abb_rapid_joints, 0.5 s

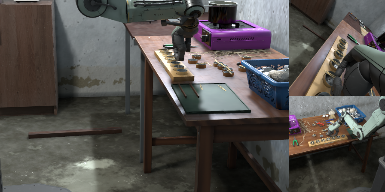R joints 1 24 69 39 -89 -84, 615 123 37, 0 4 -100, 11 99 4, 0, tips 22 46 129, 25 65 131, 8 52 85, -13 49 76. Torso joints 675. Camera 128 -1586 480, 19 93 -31, 98 -20 1
MoveAbsJ [1.2,23.7,69.1,39.3,-89.1,-84.4], vmax, fine, tool0;
g_MoveTo 0.0;
Set_thumb [21.9,45.9,128.6];
Set_index [24.8,64.9,131.2];
Set_middle [8.3,52.3,85.1];
Set_ring [-13.4,49.1,76.5];
Set_torso [674.8];

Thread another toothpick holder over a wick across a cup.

MoveAbsJ [1.2,24.0,67.3,39.4,-87.9,-85.4], vmax, fine, tool0;
Set_thumb [22.9,46.9,127.6];
Set_index [24.8,64.4,130.5];
Set_middle [8.2,52.2,85.6];
Set_ring [-13.4,49.1,75.5];
